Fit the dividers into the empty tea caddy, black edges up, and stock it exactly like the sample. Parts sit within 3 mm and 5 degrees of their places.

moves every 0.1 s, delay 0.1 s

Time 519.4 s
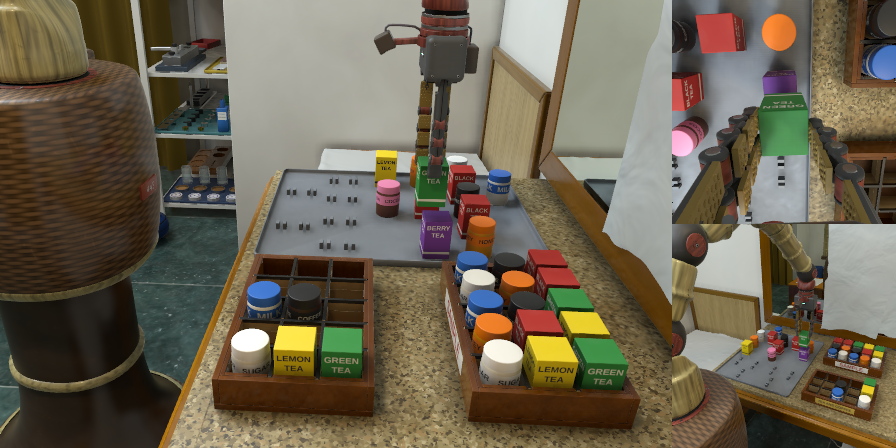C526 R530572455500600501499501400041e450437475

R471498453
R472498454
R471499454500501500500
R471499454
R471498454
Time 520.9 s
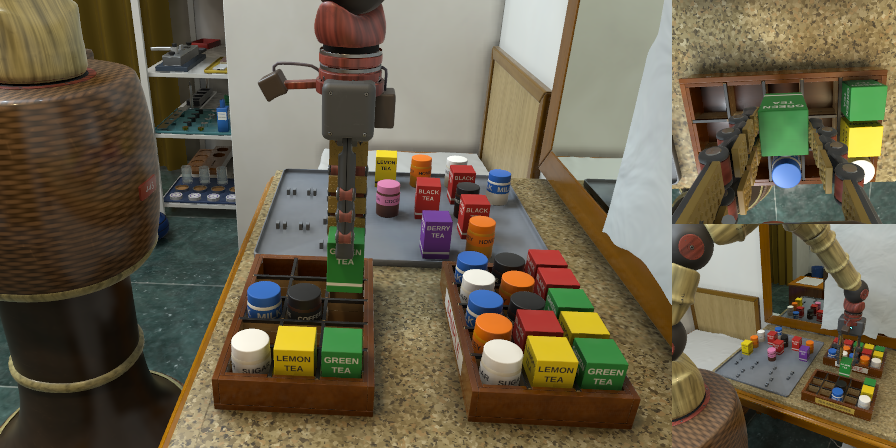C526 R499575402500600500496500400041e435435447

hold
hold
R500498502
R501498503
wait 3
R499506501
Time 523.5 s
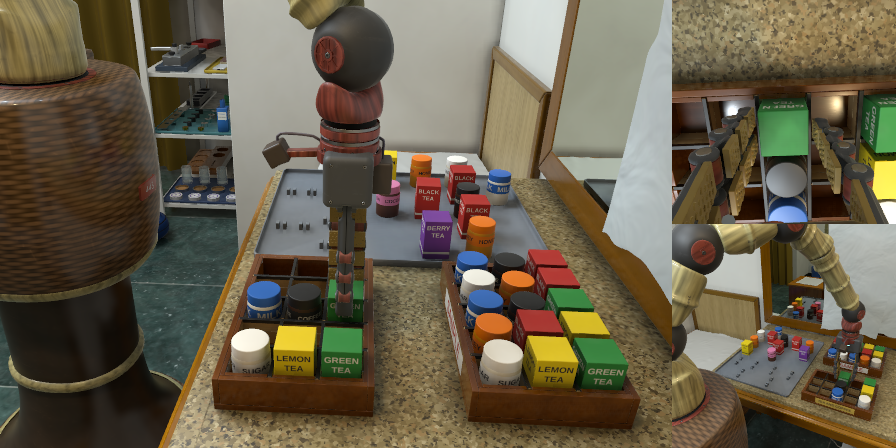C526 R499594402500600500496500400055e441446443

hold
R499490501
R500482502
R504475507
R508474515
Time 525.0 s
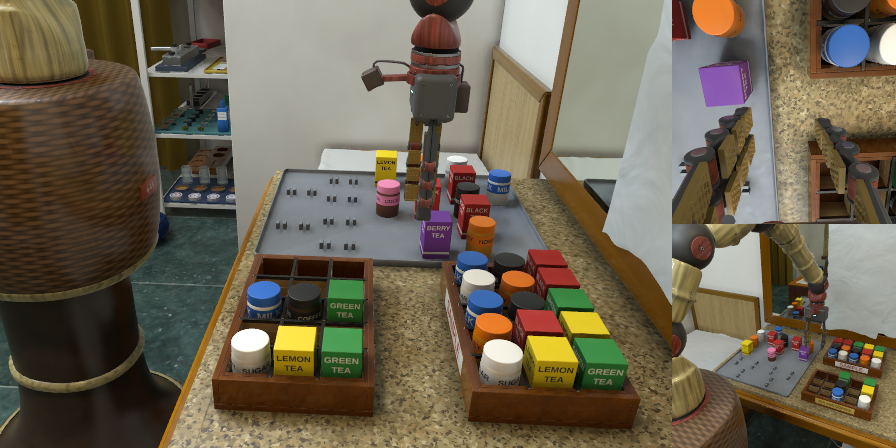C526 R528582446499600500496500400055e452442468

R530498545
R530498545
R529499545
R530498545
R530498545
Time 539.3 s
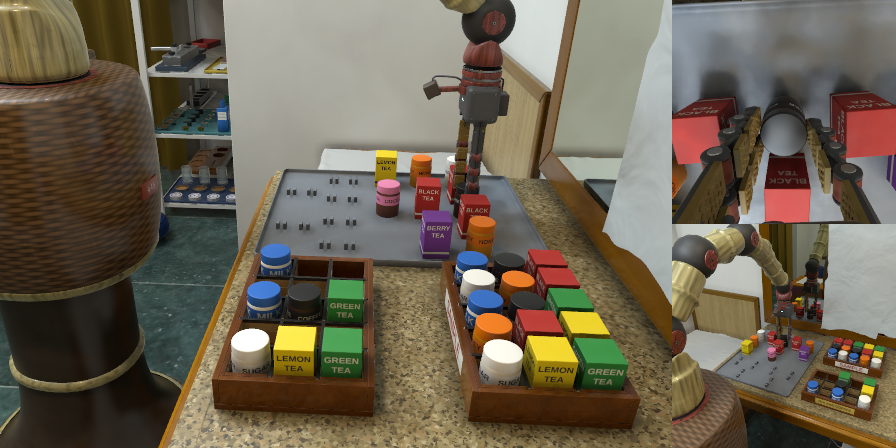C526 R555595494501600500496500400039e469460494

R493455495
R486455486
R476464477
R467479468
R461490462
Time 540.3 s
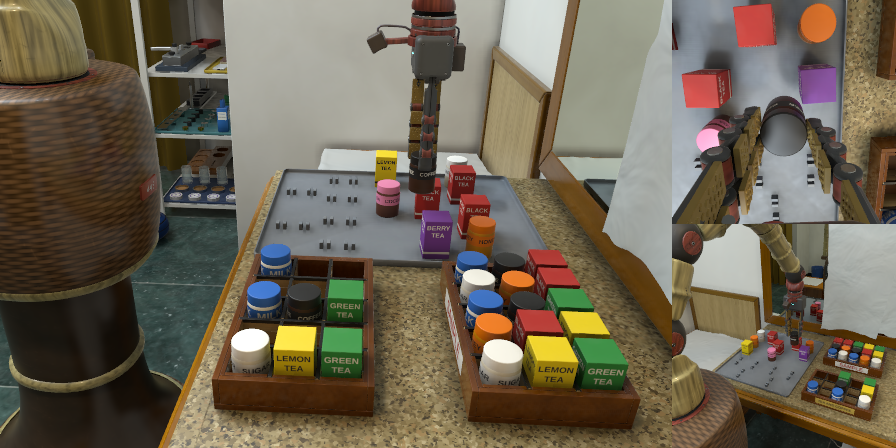C526 R526574465501600501496501400039e446433478

R458498460
R458498460
R458499460499500501500
R458499460
R460499461
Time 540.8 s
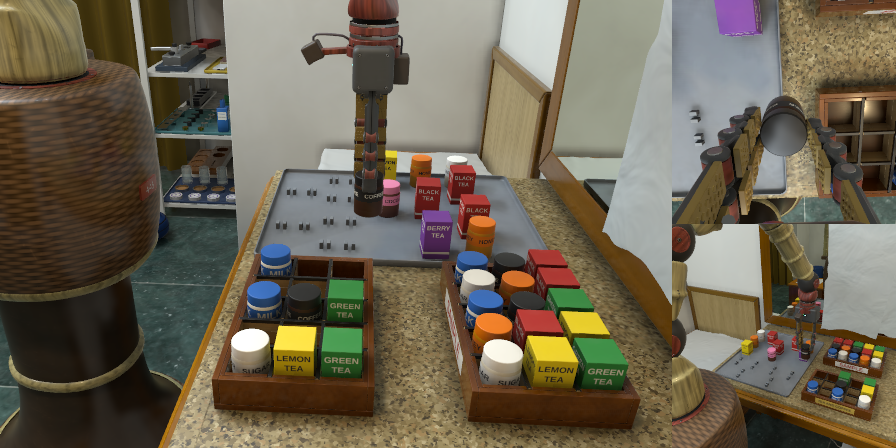C526 R503574443501600501496501400039e434427468

R464500466
R471502473
R482504482
R490505491
R495503497
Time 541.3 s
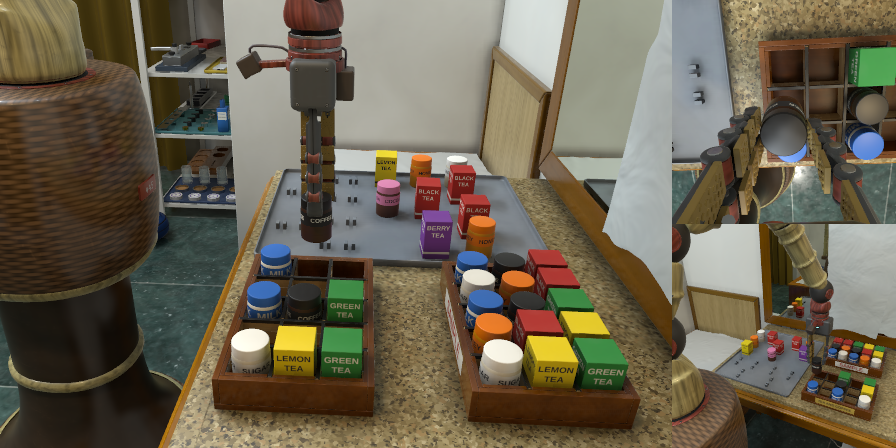C526 R488576428500600500496500400039e429426461

hold
hold
hold
hold
hold
R500498502
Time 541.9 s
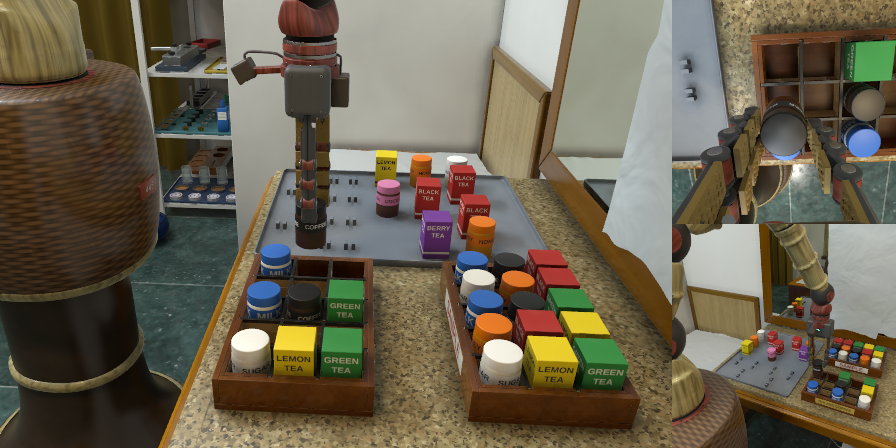C526 R488577428500600500496500400039e429426461

hold
hold
hold
R499507501
R500516501
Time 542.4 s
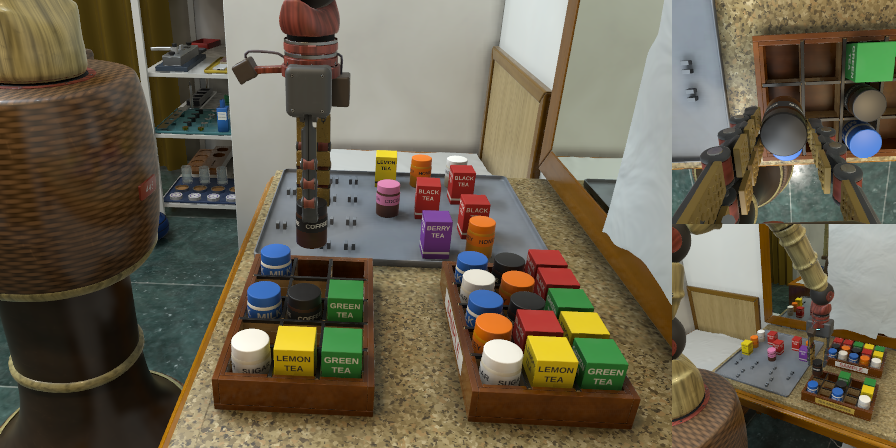C526 R488577428500600500496500400039e429426461

R500524500
R500527500500500500500
R499527500500500500500
R498523501
R498516501
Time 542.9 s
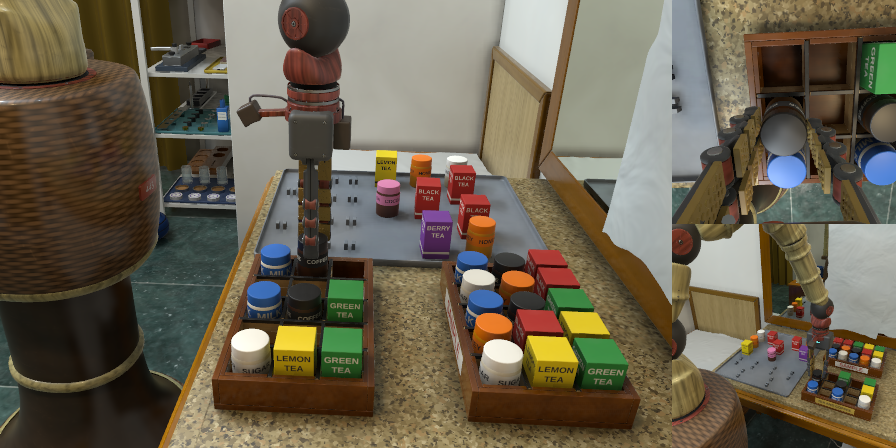C526 R488592428499600500496500400039e436434457

R499509501
hold
R499499501
R499499501
hold
R499499501500500500516
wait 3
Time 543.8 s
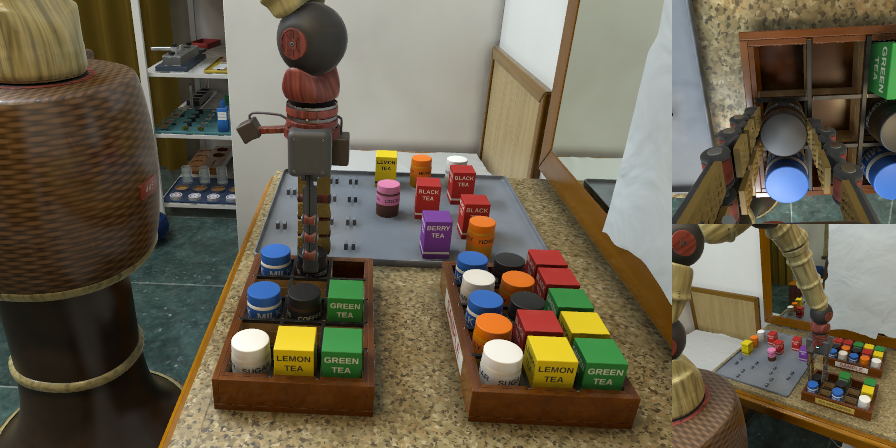C526 R488596428500600500496500400039e438438456

hold
hold
hold
hold
hold
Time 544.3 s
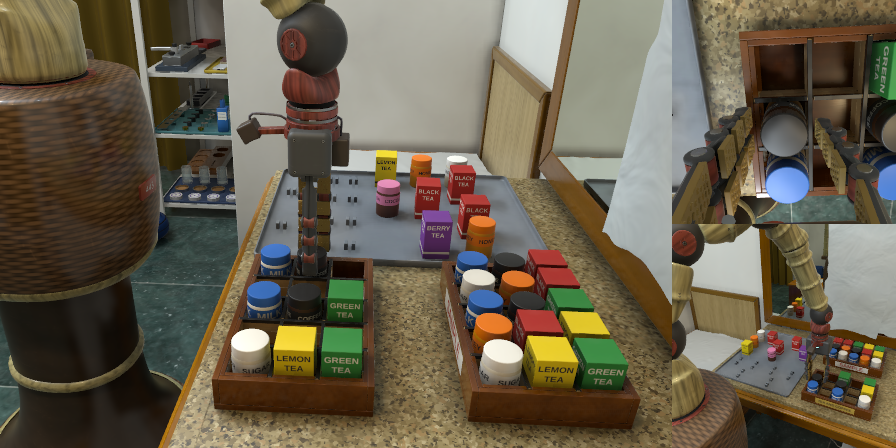C526 R488596428500600500496500400055e438438456

hold
R499491501
R500483502
R502476503
R506474507
R519476515
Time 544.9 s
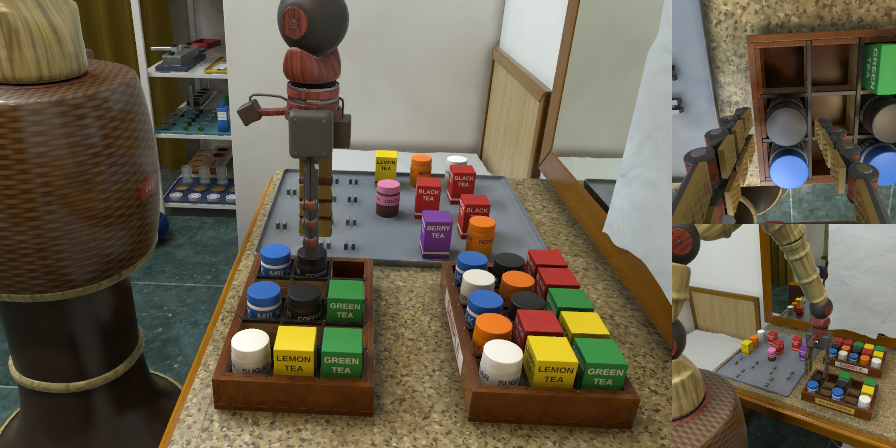C526 R489588429500600500496500400056e435434458

R532482524
R541489530500499500500
R544495533
R544498534
R544498533
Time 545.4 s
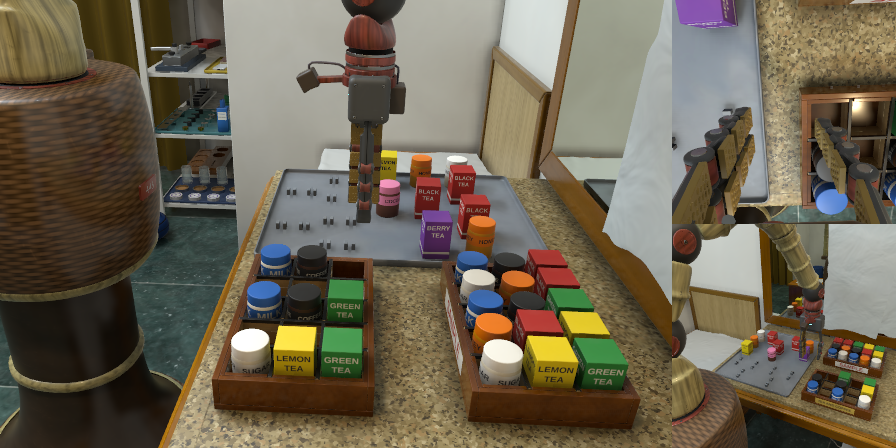C526 R511582445499600500497500400055e444435468

R544498533501499499500
R544498533
R544498532
R545498532500499499500
R544498532
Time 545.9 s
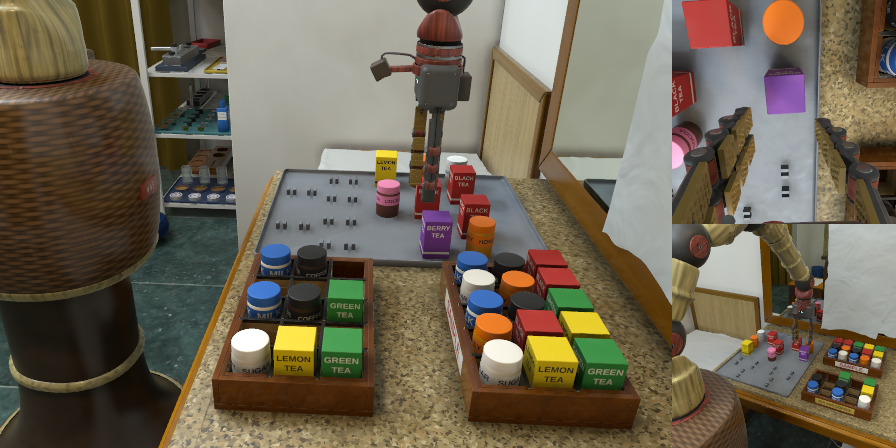C526 R533582461499600500498500400055e454442476

R542500531
R537502527501499499500
R529505521
R517506512
R508506506
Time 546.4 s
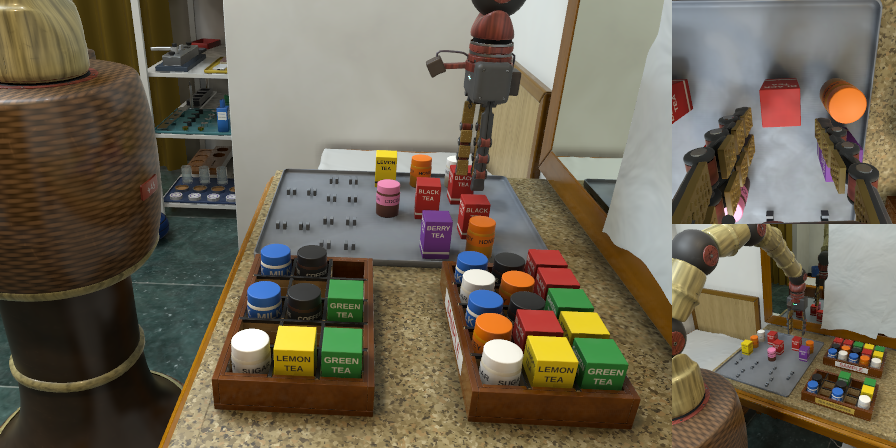C526 R553584476499600500500500400056e465454484

R502503501
hold
R498499499500500499500
hold
R499498499
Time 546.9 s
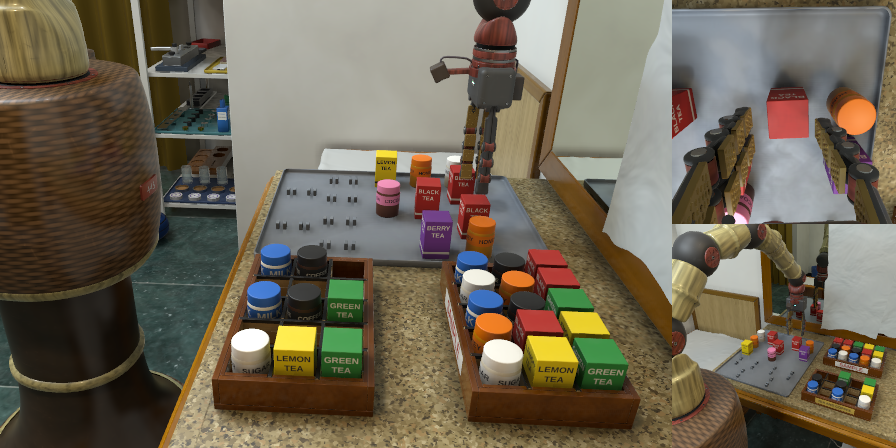C526 R554586477500600500500500400055e467456485

hold
hold
R498498498
R498498497
hold
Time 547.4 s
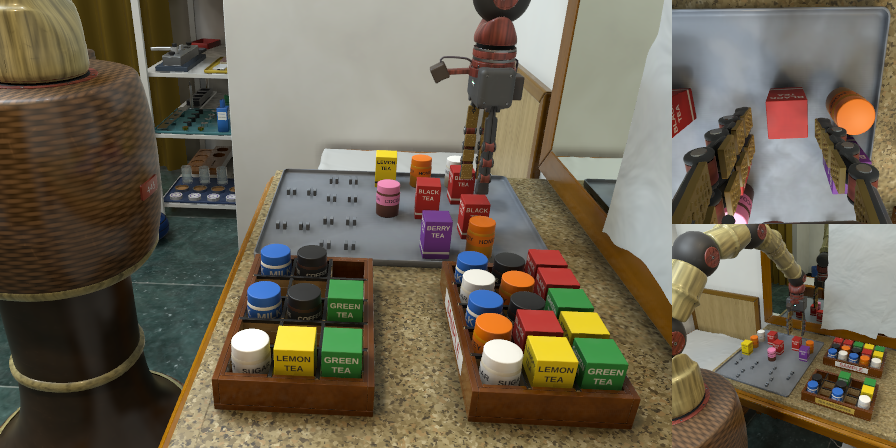C526 R554586477500600500500500400056e467456485

hold
hold
R498504499
R498510498
R498516498
R499517499500500500484
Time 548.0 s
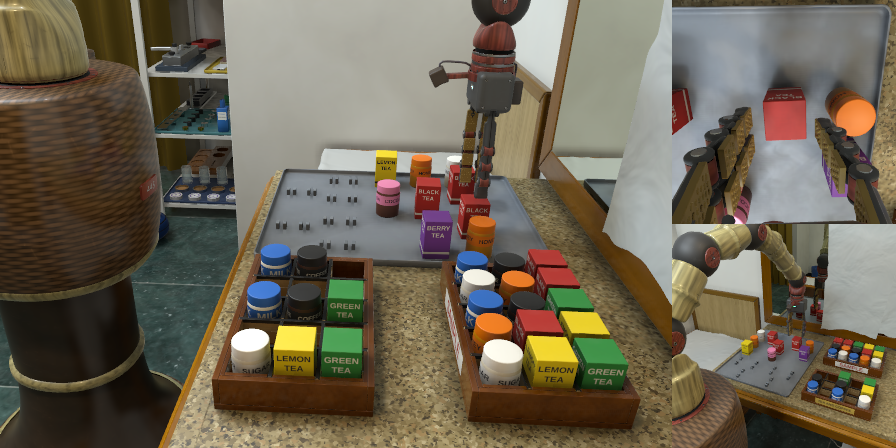C526 R554589476500600500500500400055e467458484

R498514499
R499508499
R498503499
hold
hold
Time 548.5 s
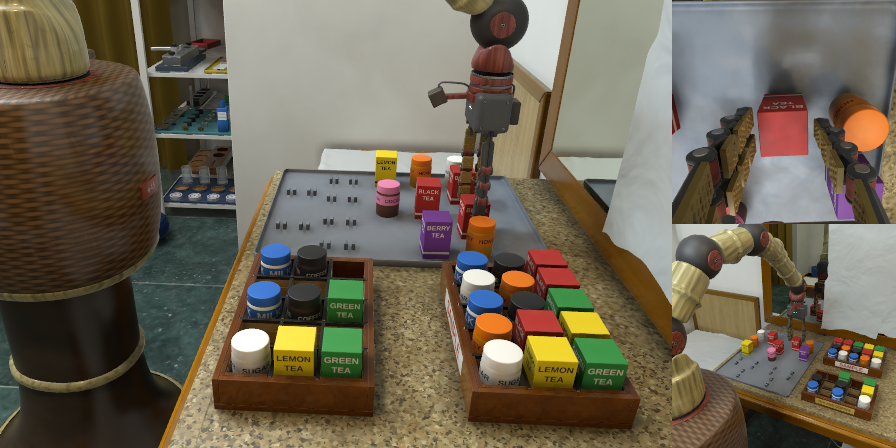C526 R554596476500600500500500400050e469462484

hold
hold
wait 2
R499490499
R499481499
R498470499
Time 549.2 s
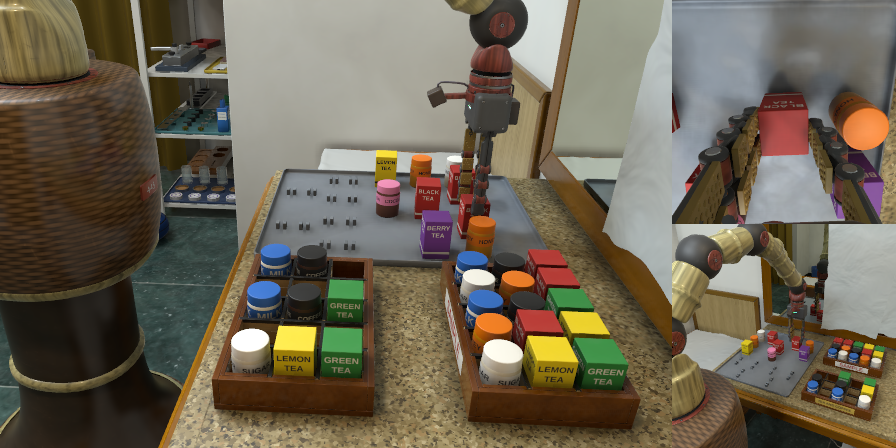C526 R554595476500600500500500400041e469461484

R495465498
R490459492
R483461484
R473471475
R464484469
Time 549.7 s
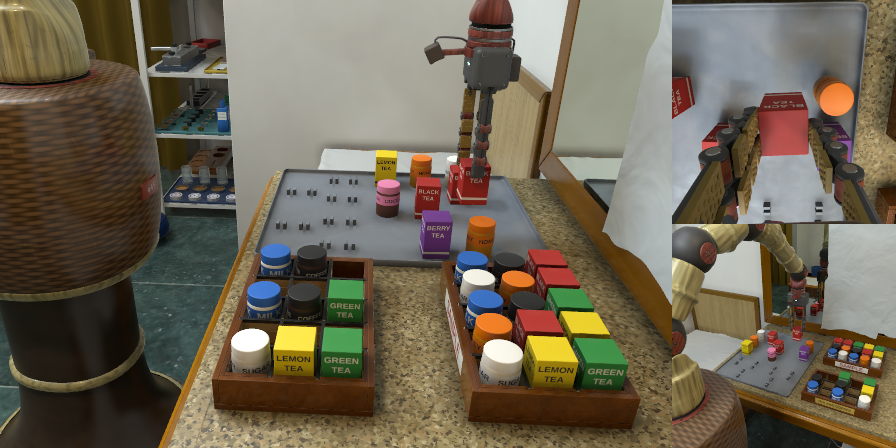C526 R550576473501600500500500400041e462448483

R460493465500501501500
R460496464
R459499464500501501500
R459499464
R459498464
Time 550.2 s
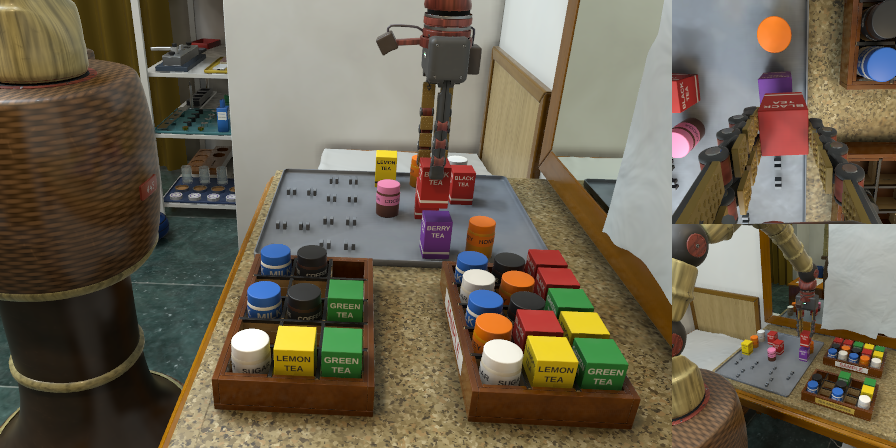C526 R528573452500600500498500400041e447435472

R459498464499501500500
R459499465
R461500466500501501500
R467501471
R473503477
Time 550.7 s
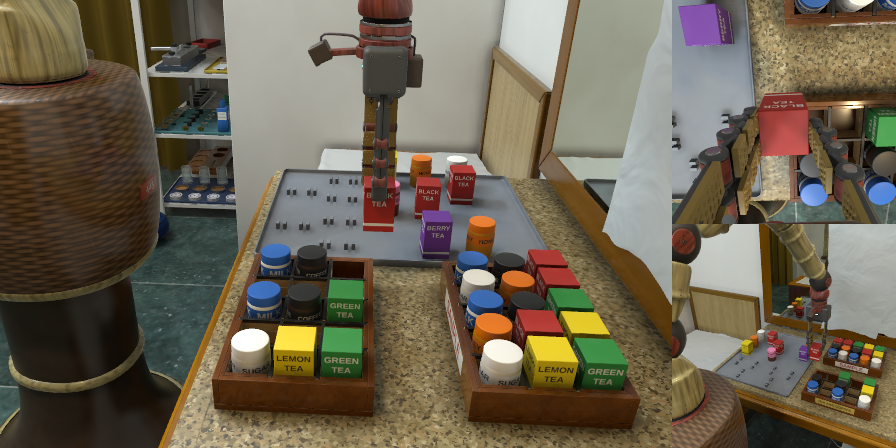C526 R509573435500600501497501400041e438430464

R482504485
R490505493
R497502498
hold
R499498501499501500500
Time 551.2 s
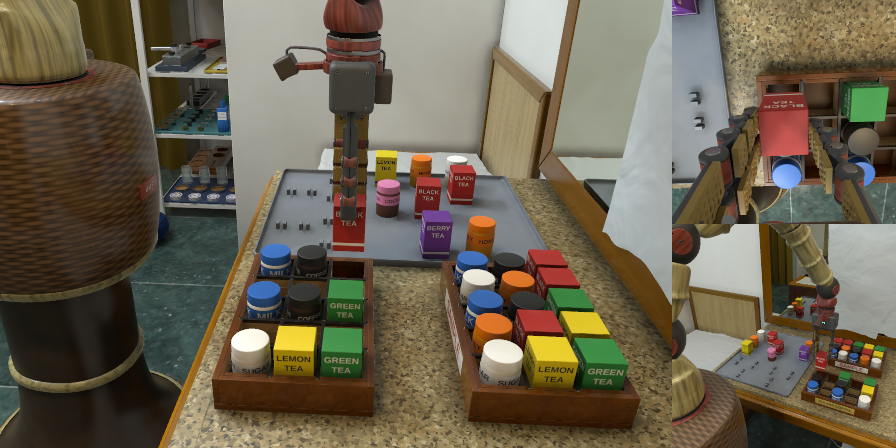C526 R500576427499600501497501400041e435430460

R499498501
hold
hold
hold
R499498502
hold
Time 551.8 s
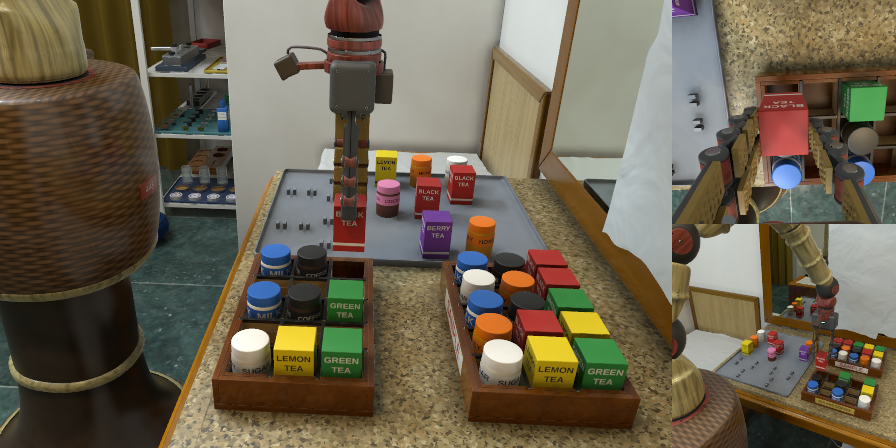C526 R500575427499600500496500400041e435430460

R499499502
hold
hold
hold
R499506500500499500500
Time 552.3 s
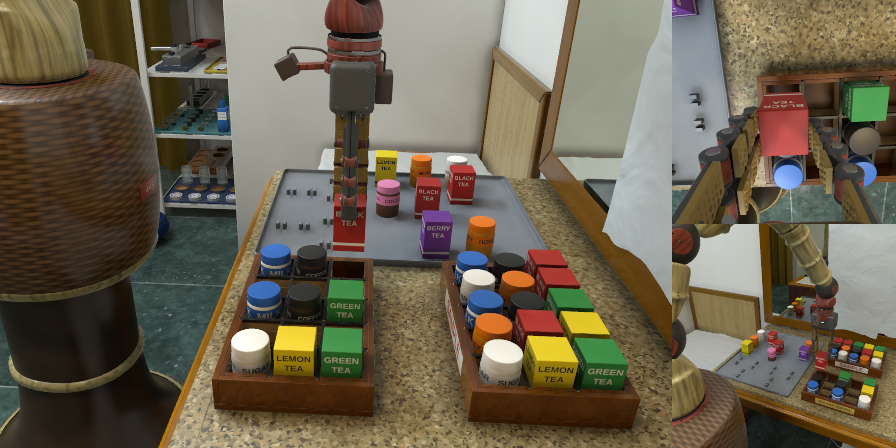C526 R500576428499600500496500400041e435430461

R499515500
R499524500
R499527500
R498527501
R499523501
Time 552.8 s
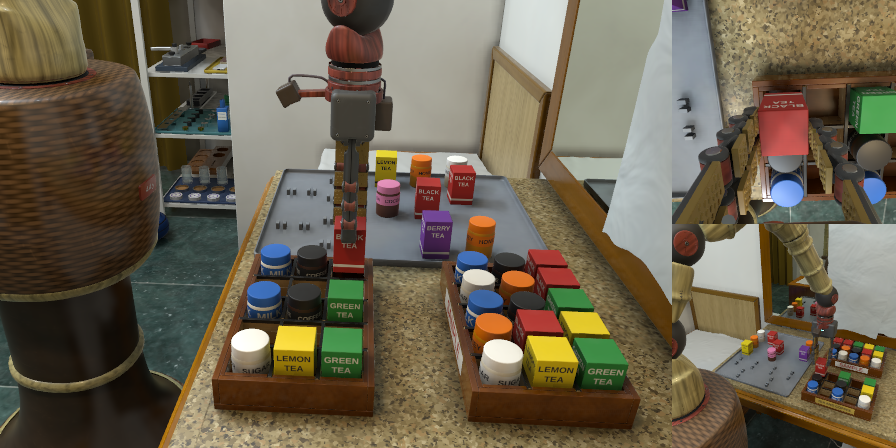C526 R500586427499600500497500400041e440436458

R499516501
R499510501
R499503501
hold
hold
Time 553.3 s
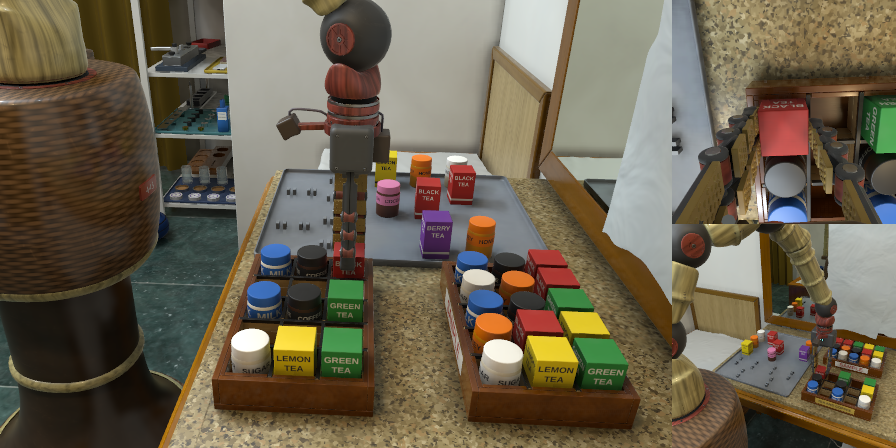C526 R501594427499600500497500400041e443441457

R499499501500500500514
hold
hold
hold
R499498500
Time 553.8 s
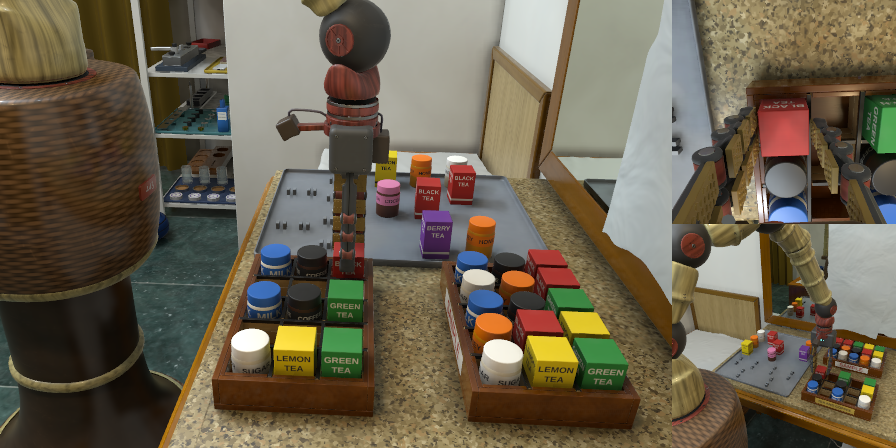C526 R500594428499600500497500400051e443441457

hold
hold
hold
R499490501
R500482502
R505476504500502500500
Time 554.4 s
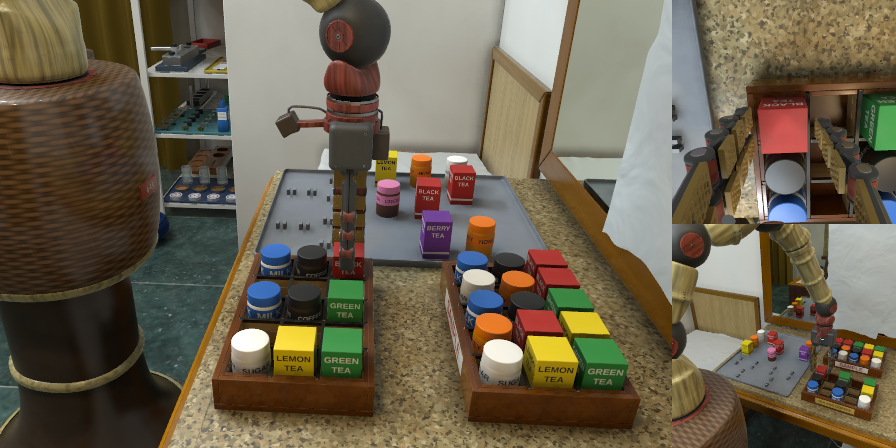C526 R500592427499600500497500400055e443440457

R509476507500505501500
R516480510500511500500
R520487513500517500500
R521493514500519500500
R523496513500520500500
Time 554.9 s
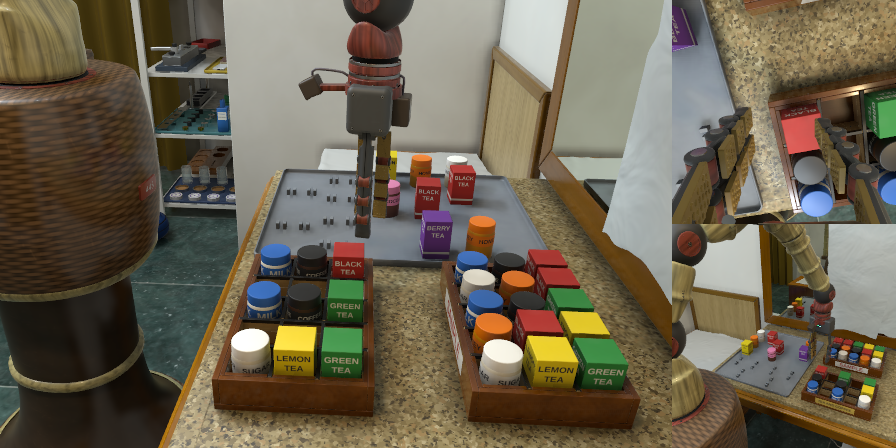C526 R508583432499600500477500403055e442436461

R521498514500520500500
R522498514500519499500
R522497514500519499500
R522497513500520500500
R522498513501520500500
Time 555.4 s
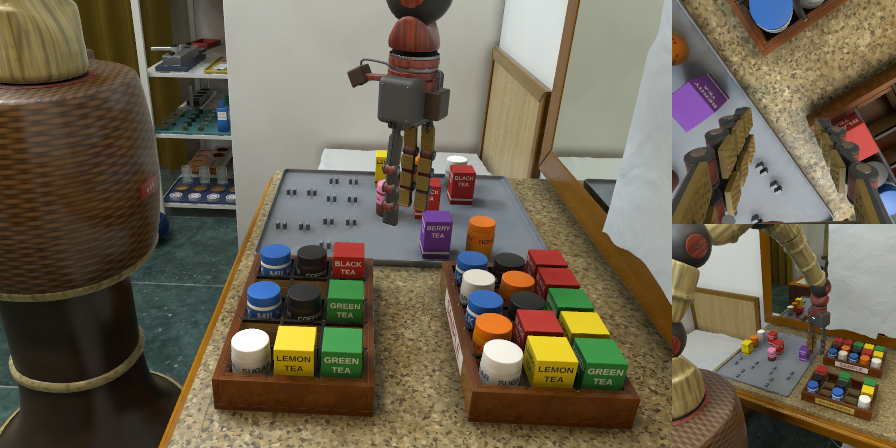C526 R521582439499600500444499417055e448439465

R521499513501519499500
R522499513500519499500
R521498514500520499500
R521498514500520500500
R522498513500519499500
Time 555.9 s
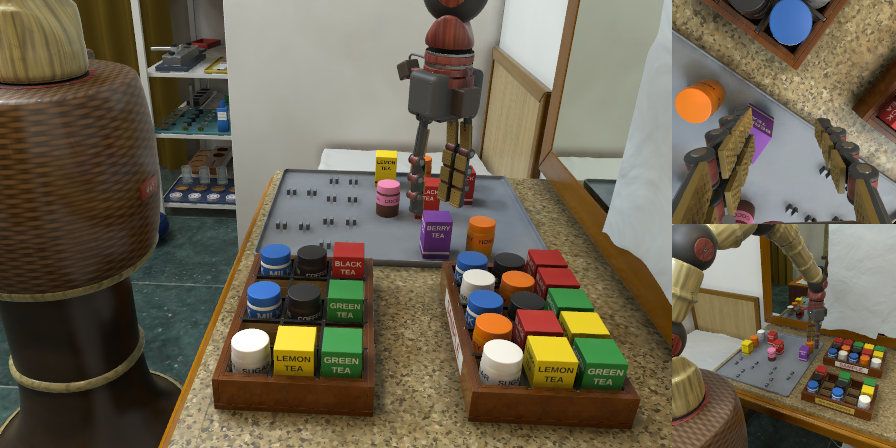C526 R533582447499600500417500444055e454444469

R522499513500519499500
R522498513500519500500
R522498513500519500500
R522500513500520499500
R521502513500520499500
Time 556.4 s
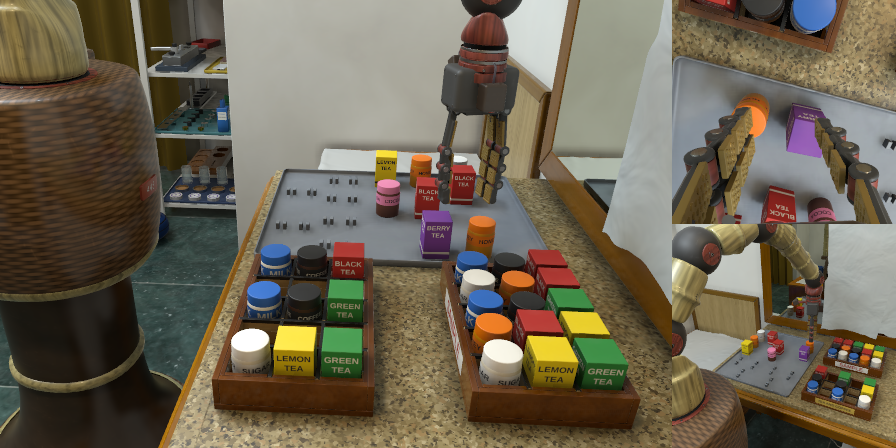C526 R545583454499600500403499477055e461450473

R520503512500518499500
R514507509500514499500
R507507505500508499500
R502504501501504499500
hold
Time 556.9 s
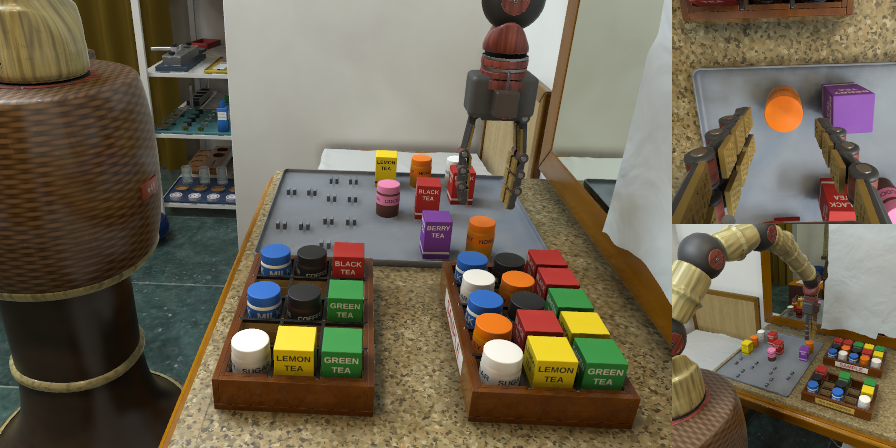C526 R554586459500600500400500503055e466458475

R499498499500500500500
hold
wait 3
R498498499
hold
R498498499
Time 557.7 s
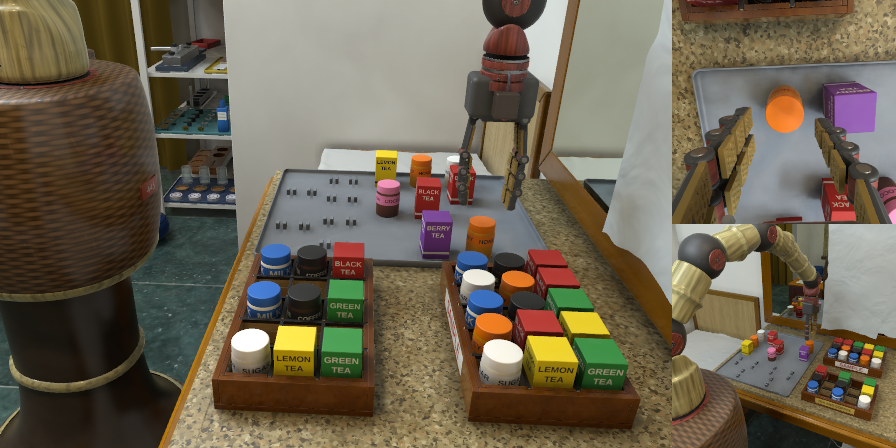C526 R554586459500600500400500503055e466458475

R498498499
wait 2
R499505499
R499512498
R498519498
R498520499500500499482
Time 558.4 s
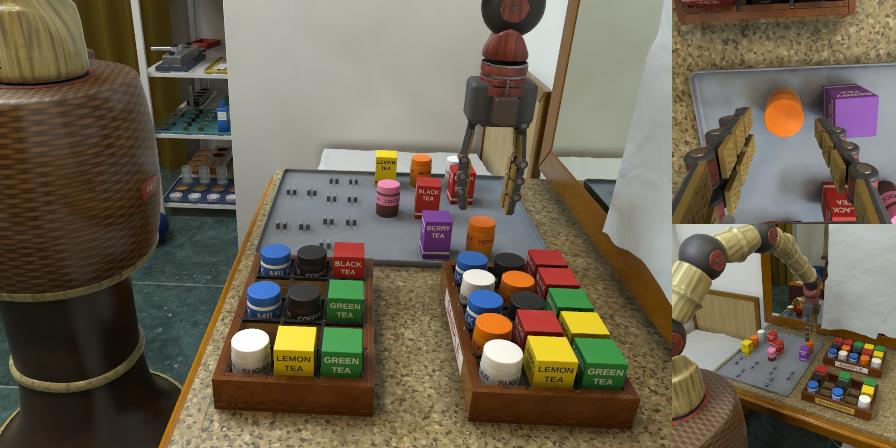C526 R553589458500600500400500503055e467460475

R499515500
R499509500
hold
hold
hold
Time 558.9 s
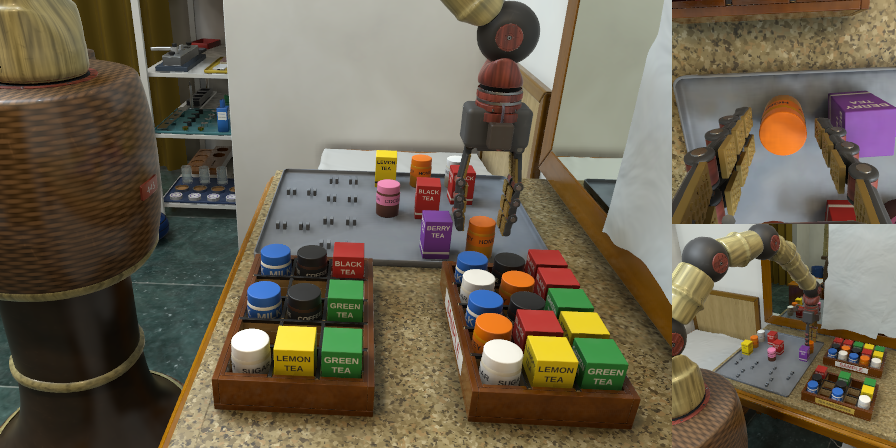C526 R553597458500600500400500503054e469464474

hold
hold
hold
R499499500500500500496
hold
hold
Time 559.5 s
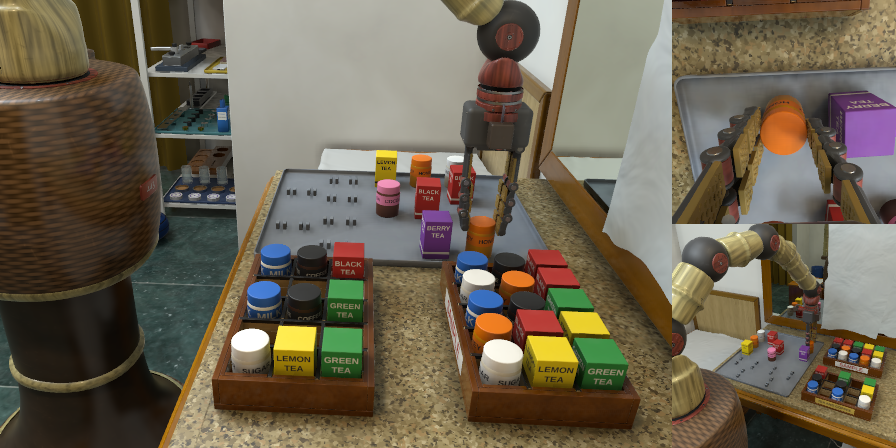C526 R553597458500600500400500503040e469464474

R499491500
R498480500
R498465499
R494457496
R486456489
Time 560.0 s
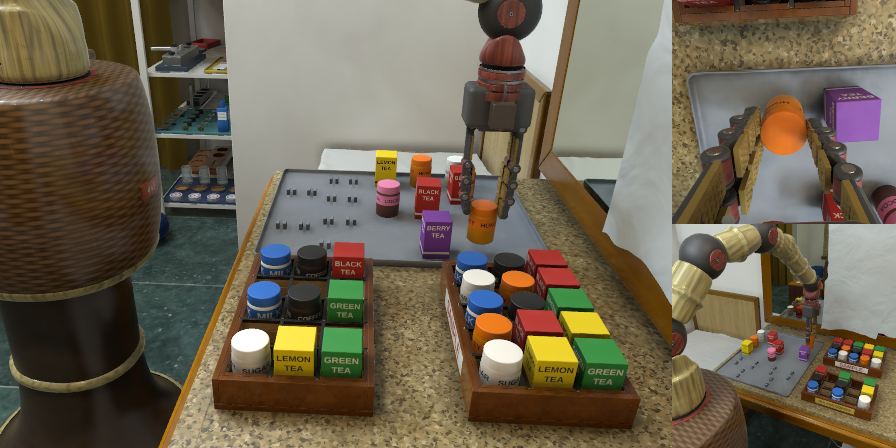C526 R553587458501600500400501503039e467459475

R477462481
R466475473
R459488466
R456496463
R456498463
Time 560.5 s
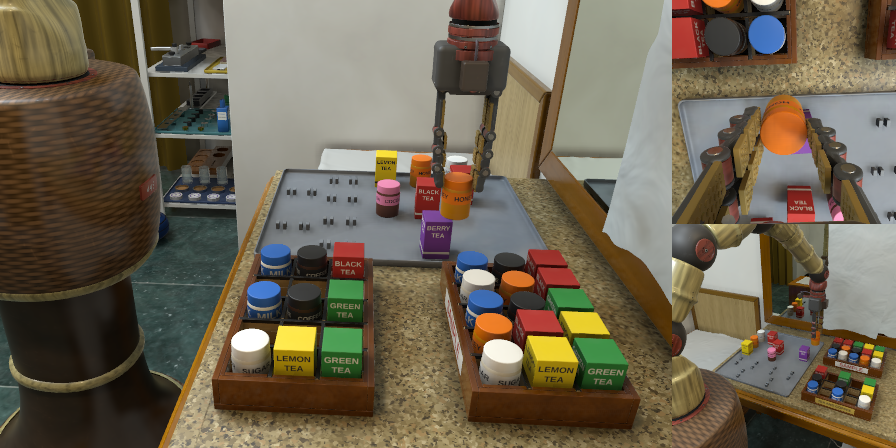C526 R535574443501600500400501503039e452441468

R456498464
R456498464
R456498464
R455499465
R455499465499500501500
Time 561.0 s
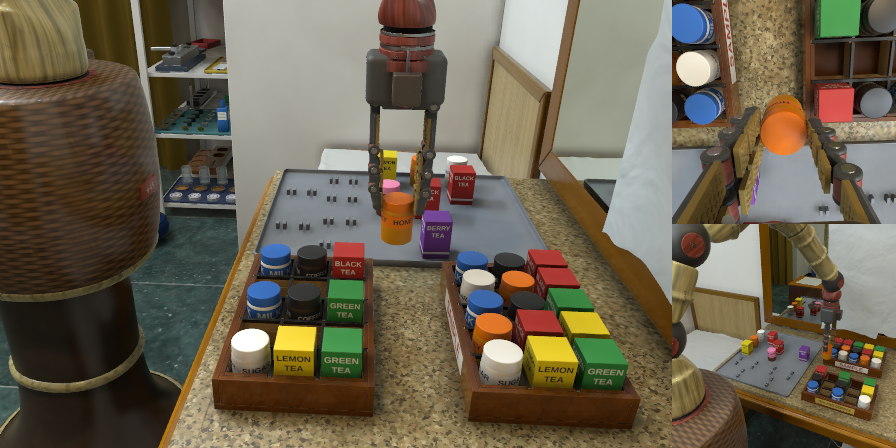C526 R514574425501600501400501503039e443435460

R456498464
R456498465
R456498465
R457498465
R458499466
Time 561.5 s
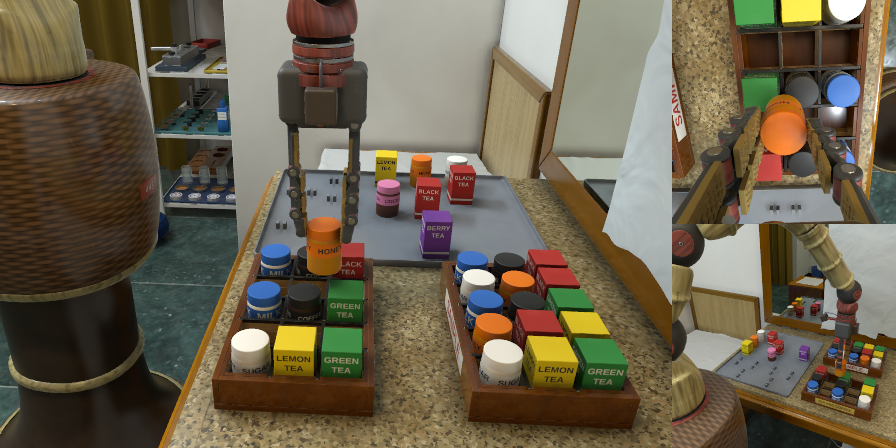C526 R490574405501600500400501503039e430430450

R463500470
R469502476
R480503485
R489504493
R496502498499500501500
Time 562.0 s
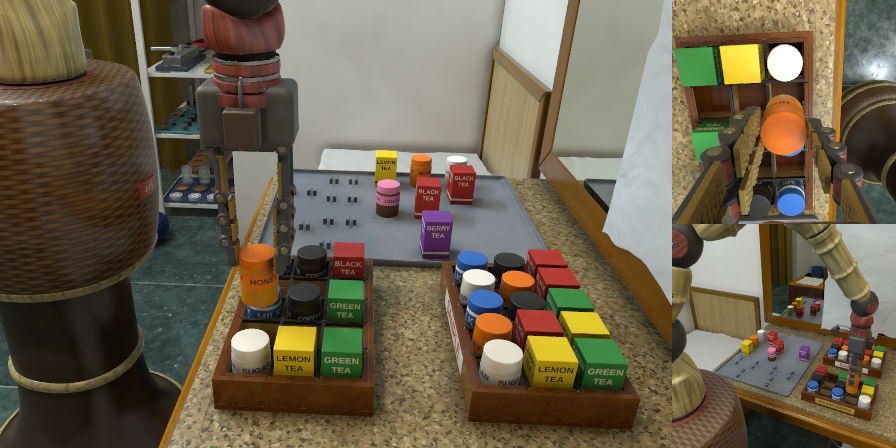C526 R474576391500600500400500503039e422430443

hold
hold
hold
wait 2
R500498502
hold
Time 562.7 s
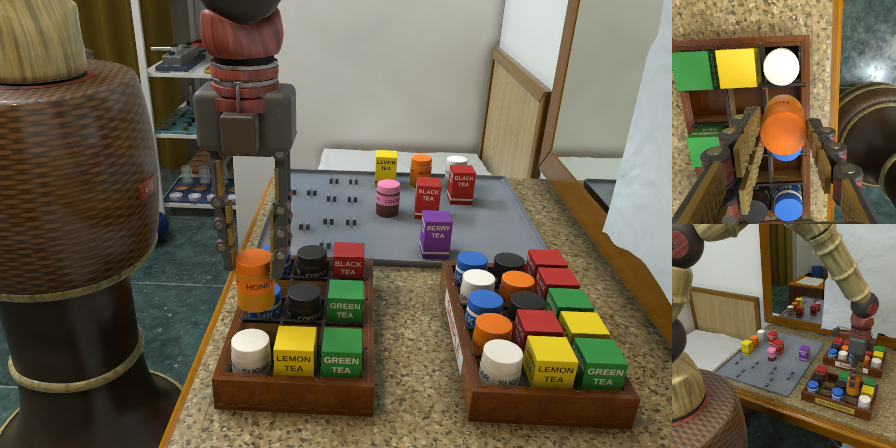C526 R474577391500600500400500503039e422430442

hold
hold
R499506502
R498515502501500500500
R498524501
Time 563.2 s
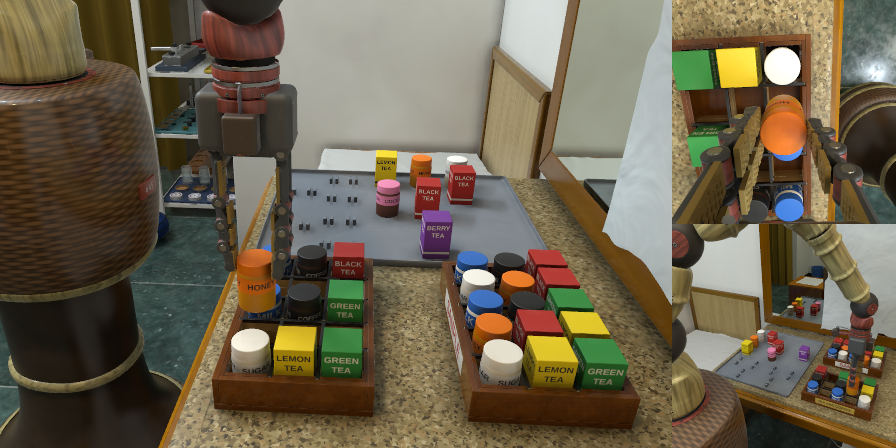C526 R474578391500600500400500503039e423431442

R499527500
R499527501
R499523501
R499516502
R499509502
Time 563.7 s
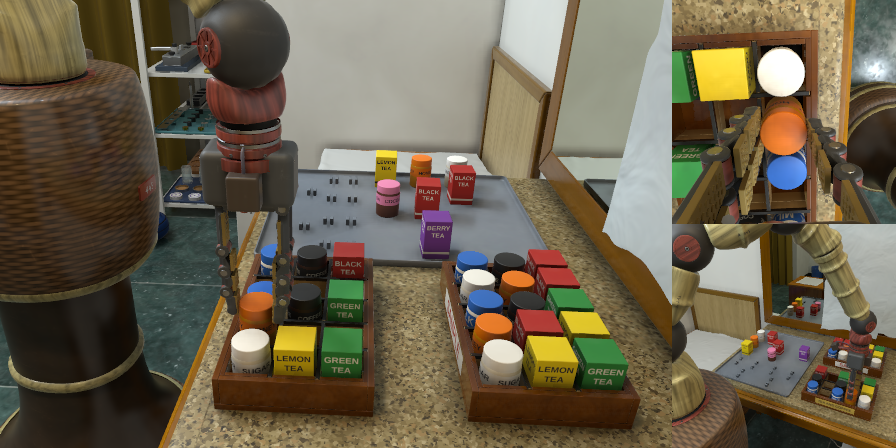C526 R474592391499600501400499503039e428440437

R499502501
hold
hold
R499499501500501500515
hold
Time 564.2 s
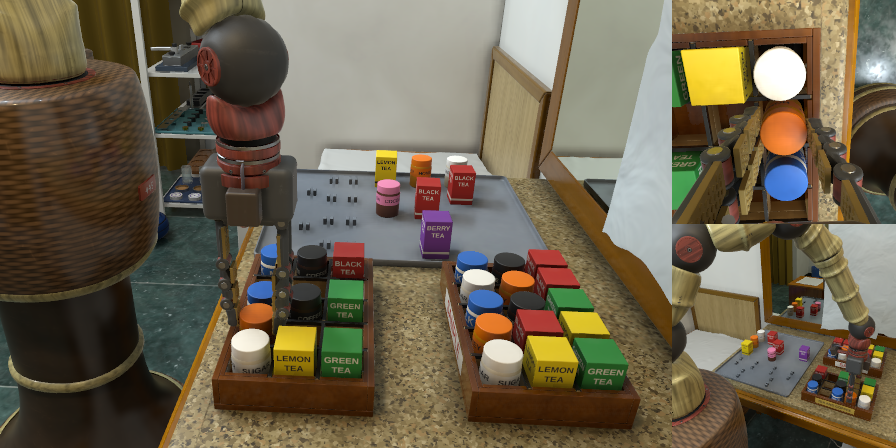C526 R474595391500600501400500503039e429442436

R499499501500500500500
hold
hold
hold
hold
